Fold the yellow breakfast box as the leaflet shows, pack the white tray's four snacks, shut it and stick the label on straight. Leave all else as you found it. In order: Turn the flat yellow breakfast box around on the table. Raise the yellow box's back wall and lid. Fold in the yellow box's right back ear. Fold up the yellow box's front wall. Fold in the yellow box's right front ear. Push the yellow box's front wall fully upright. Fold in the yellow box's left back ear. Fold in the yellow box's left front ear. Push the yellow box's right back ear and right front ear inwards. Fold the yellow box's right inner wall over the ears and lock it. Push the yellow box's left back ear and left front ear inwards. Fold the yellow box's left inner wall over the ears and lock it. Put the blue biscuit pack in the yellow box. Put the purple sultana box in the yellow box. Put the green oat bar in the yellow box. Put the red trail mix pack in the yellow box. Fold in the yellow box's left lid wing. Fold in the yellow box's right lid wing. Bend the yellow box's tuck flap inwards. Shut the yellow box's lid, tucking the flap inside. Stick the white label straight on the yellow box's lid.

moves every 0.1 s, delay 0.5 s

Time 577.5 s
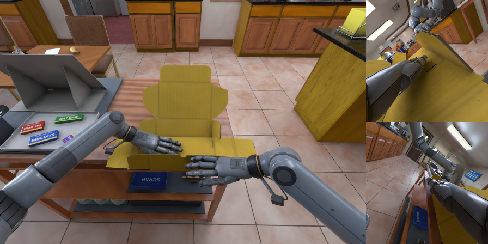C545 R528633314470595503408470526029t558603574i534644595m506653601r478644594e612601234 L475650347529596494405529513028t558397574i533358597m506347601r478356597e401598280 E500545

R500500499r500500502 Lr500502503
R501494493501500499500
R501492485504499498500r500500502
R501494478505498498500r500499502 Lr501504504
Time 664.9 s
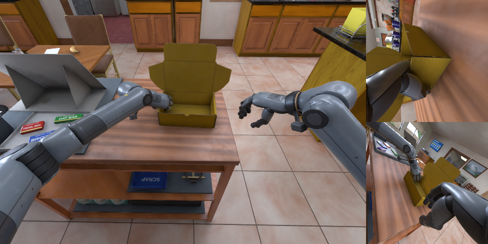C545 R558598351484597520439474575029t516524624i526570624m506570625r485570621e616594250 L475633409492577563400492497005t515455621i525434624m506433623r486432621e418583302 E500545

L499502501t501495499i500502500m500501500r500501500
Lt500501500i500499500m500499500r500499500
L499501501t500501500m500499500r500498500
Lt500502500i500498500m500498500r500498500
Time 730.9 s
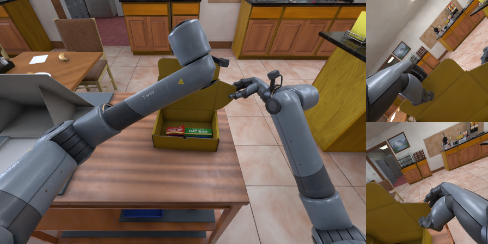C546 R551591382422553533540501592035t517521623i526573624m506573625r485573621e587614265 L508568385490590542483540410017t517469624i525435625m506436625r486437621e437577310 E500545

Lt500495500i500505500m500505500r500506499
Lt500499500i500505500m500505500r500501499
Li499505500m500505500
Lt501490497i500503499m500502499r500502499
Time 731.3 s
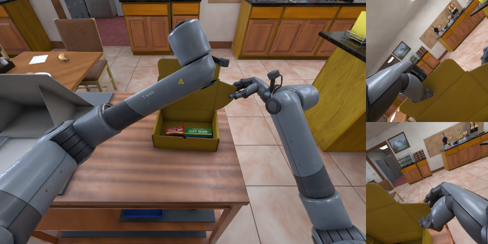C546 R551591382422553533540501592035t517521623i526573624m506573625r485573621e587614265 L508568385490590542483540410008t517464624i525440625m506441625r486442621e437577310 E500545

Lt502477491i499509496m500504497r500503499
Lt504466484i499515492m500507495r500504498
Lt505465482i499517491m500509494r500505498
Lt505467483i499518491m500510494
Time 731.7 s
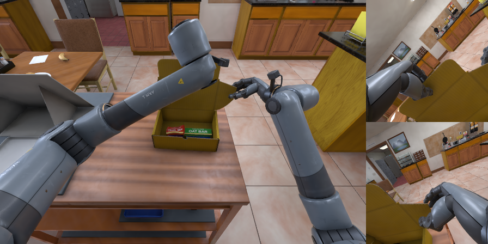C546 R551591382422553533540501592035t517521623i526573624m506573625r485573621e587614265 L508568385490590542483540410001t517463625i524445625m506446625r487445621e437577310 E500545

L500499500501500500500m500510495
hold
hold
hold
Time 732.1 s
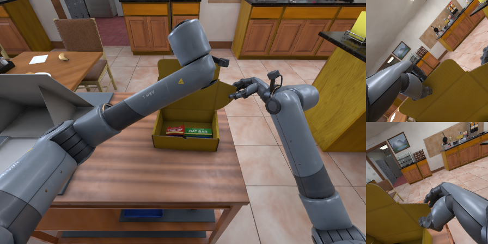C546 R551591382422553533540501592035t517521623i526573624m506573625r485573621e587614265 L508568385490590542483540410000t516459624i524445625m506445625r487445621e437577310 E500545

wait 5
R500500498 L500500499
R498500490501502500500 L500501499
R495501482501504501500 L500502500
R491502475501507502500
R486503472501510503500
R480503474502512504500 L500502500
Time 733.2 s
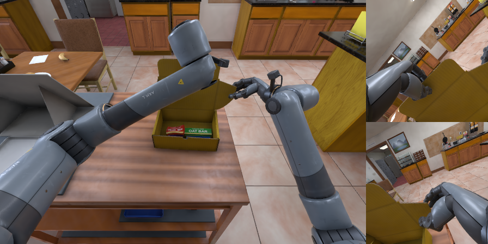C546 R551591382422553533540501592035t517521623i526573624m506573625r485573621e587614265 L508568385490590543483541410000t516459623i524445624m506445625r487445621e436577310 E500545

R474503478502513504500i500498500m500498499 Lt506468484r500506497
R469502484503513504500m500498499e467513481
R466502491503512504500m500499500e477507488
R465502499503510504500i500496500e488502499
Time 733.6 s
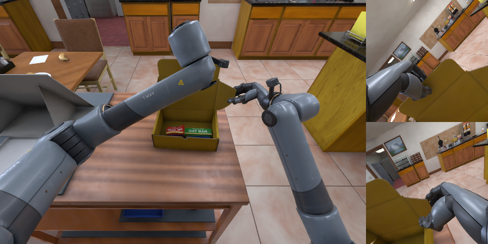C546 R548592374424551541547500588037t517521623i526573625m506574625r485573621e585618259 L508568385490590543483541410000t516459623i524445624m506445625r487445621e436577310 E500545

R465502505503508504500e495500508
R467501512503506504500e498498516
R471501518503506503500i500496500e499495522
R477501523503505503500e494495524
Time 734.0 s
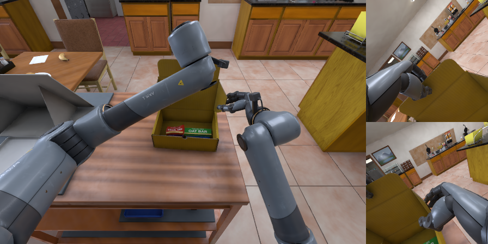C546 R538592366431545557563500577036t517521623i526574625m506572624r485573621e572625249 L508569385490590543483541410000t516459623i524445624m506445625r487445621e436577310 E500545

R484500525502504502500e495494524
R491499521501502501500e497494520
R497500513i500502500
R502500497500499500500 Lt507469484m500511494r500504498
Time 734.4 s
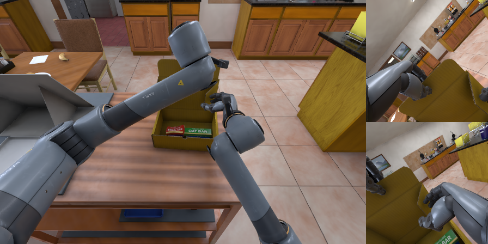C546 R525592370436538567572500569035t517521623i526572625m506572625r485573621e568625251 L508569385490590543483541410000t516459623i524445624m506445625r487445621e436577310 E500545

R507500482499497499500i501506500
R517501472498495498500i501505500
R526501470497493497500i500505500e533499476
R536500475496491496500e543493478 L502501500
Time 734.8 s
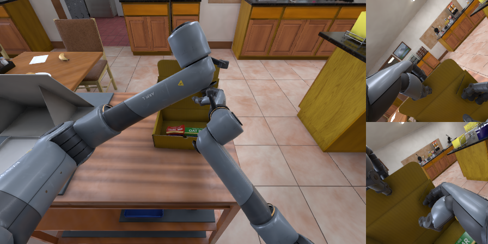C546 R519592379439535571576500565032t517521623i525567624m506572625r485573621e567623260 L508569385490590543483541410000t516458623i524445624m506445624r487445620e436577310 E500545

R542500483495490495500e547487481
R537500488496491496500i500499500e541484484
R527499492498492497500 L500501500
R514499496 Li498519491r500503499
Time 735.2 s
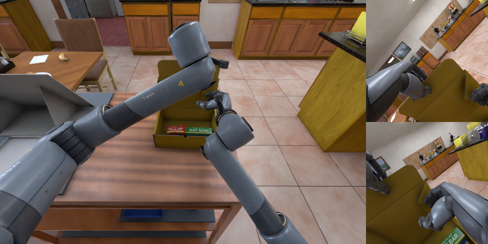C546 R524593370436537567573500569035t517521623i526572624m506572625r485573621e571624255 L508569385490590543483541410000t517459623i524445624m506446624r487446620e437577310 E500545

hold
hold
R500500500
R501499500t500497500i500503500m500504500r500503500
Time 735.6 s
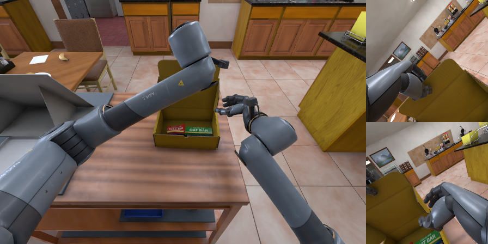C546 R540593362430545555562500579036t517521623i526574624m506572625r485573621e592618245 L508569385490590543483541410000t517459623i524445624m506446624r487445620e436577310 E500545

R506494501499499499500t500491500i501509500m500510500r499509500 L500502498504500500500
R512487502499498498500t500486500i501514500m500515500r499513500 L499504495509500499500
R515480508499494492500t500485500i501514500m500514500r499514500 L498506491514499499500
R514476515499490486500 L498508489518498499500
R512475521498487481500 L498511489520499498500
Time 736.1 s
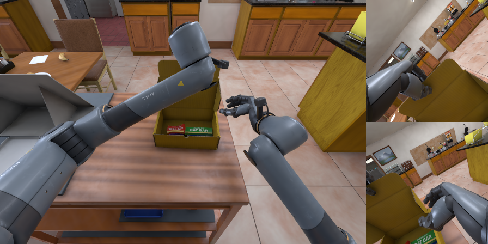C546 R541593362429545554561500579035t517521623i526573624m506572625r485573621e593617245 L508569385490590543483541410000t517459623i524445624m506446624r487445620e436577310 E500545

R509476523497485479500 L498513489521499498500
R508476524497484478500 L497516489521499498500
R507477525497484478500 L497519490520499499500e484514487
R506478525497483477500 L497522493520499499500t506470486m500512494e486512488
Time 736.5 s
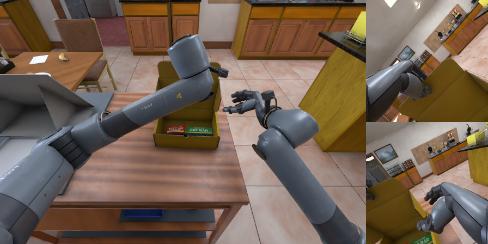C545 R546586364430552549555496583064t517507623i527588624m506588625r484587621e602609252 L508570383491582556484554418000t517459623i524445624m506445624r487445621e431583307 E500545

R506478525497483477500 L497525496520499498500e490512488
R506479525497484479500 L497528499520499498500t505469484i498519492m500511495e494511490
R505480524498486480500 L498528501520499499500
R503486517499489485500 L498526503520499499500
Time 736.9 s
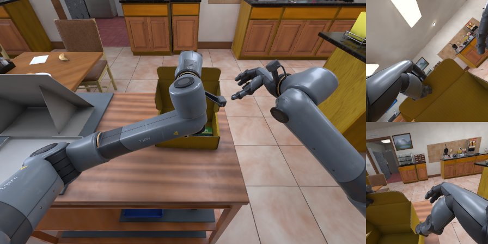C545 R550577373441574532533486593070t516503623i527590624m506590625r484590621e612589269 L508572377493561579486577438000t517458623i524444625m506444625r487444621e425589302 E500545

R501491510499493490500 L498525504519499499500
R501497505 L498521505515499499500i498520491r500501500
L498517505510500499500
R500501502500500500500 L498513505504500500500
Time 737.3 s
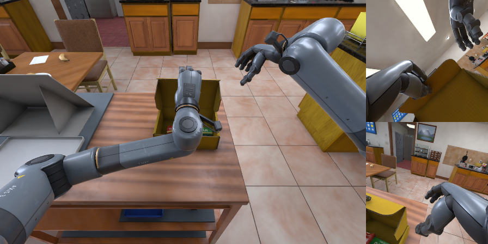C545 R554568382462591515504485599070t516503623i527590624m506590625r484590621e610572284 L508579374494535594488593465000t517457623i524444625m506445624r487446620e422593298 E500545

hold
hold
hold
hold
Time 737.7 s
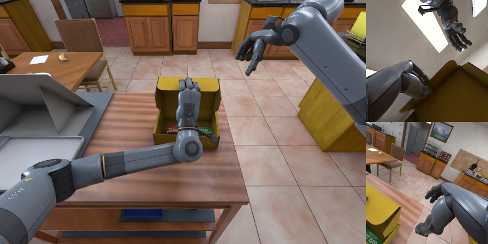C545 R555564385473596511494487599070t516503623i527590624m506590625r484590621e608568288 L508585375494509599491599491000t517458623i524443625m506444625r487446620e425595298 E500545

R499502503
R499503504
R499503505
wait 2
R499501502
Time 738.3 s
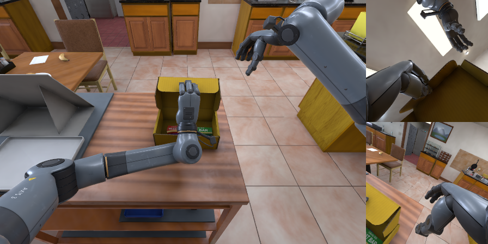C545 R555564385473596511494487599070t516503623i527590624m506590625r484590621e608568288 L508585375494505600491599495000t517457623i524443625m506444625r487446620e425595298 E500545

hold
R497501502500500499500 L498507503t502483493i499511496m500506498r500501500
R494500503500501498500 L498506503t500499500i500501500m500501500r500501500
R490499503499502496500 L498504503t500501500i500499500m500499500r500499500
R486498503499502494500 L498500502t500502500i500499500m500499500r500498500
R484497503500503494500 L497496499t500502499i500499499m500498499r500497500
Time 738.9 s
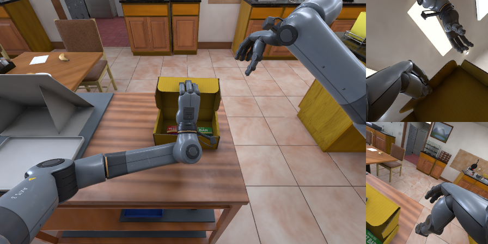C545 R555565386473596511494487599070t516503623i527590624m506590625r484590621e608568288 L508585375494505600491599495000t517457623i524443625m506444625r487446620e425595298 E500545

R484496503500503494500 L495494495t500503499i500499499m500498499r500497500
R483496502499503493500 L491491490t500510500i501494499m500492499r500495500
R483497501499503493500 L485487485t500515501i501488499m500486499r499489500e482495496
R483497502500503493500 L476485484497502500500t500519500i502481498m500483499r498483500e470490492
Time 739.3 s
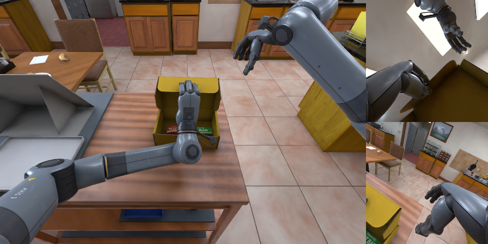C545 R553564386476596511495487599070t516503623i527590624m506590625r484590621e607567289 L508586375494506600491599494001t517459624i525440626m506442625r487445621e425595298 E500545

R483497502500503493500 L465486487491505501500t499520500i502482499m500484500r498479499e455485484
R482496502500502494500 L454488491487507501500t499516500i501489501m500488501r498475497e443476475
R481497501500502494500 L447489495484510501500i500497501m500495501r499489499e438465467
R480498502500502496500 L445490497482511501500r500499500e438453460
